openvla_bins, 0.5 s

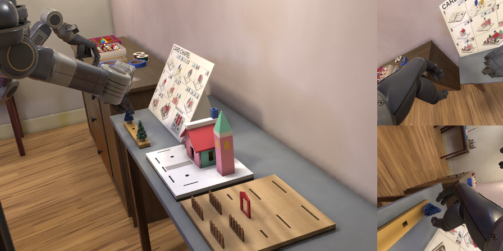R -242 -59 1699, 38 64 67, -77 -18 61, 40, tips 15 19 124, 24 74 126, 6 74 125, -9 40 66, -21 39 59. L -393 -238 1729, 9 92 39, -69 34 -64, 28, tips 15 -25 124, 24 -68 125, 6 -68 125, -10 -40 66, -21 -39 59. Base. Camera 635, -9 -92 -39

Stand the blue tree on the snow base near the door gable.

131 145 135 128 128 128 94 128 131 128 128 126 128 128 127 128 128 128 128 128 128 128 128 128 128 128 128 128 73 128 128 128 128 128 128 128 128 128 128 128 128 128 128 128 128 128 128
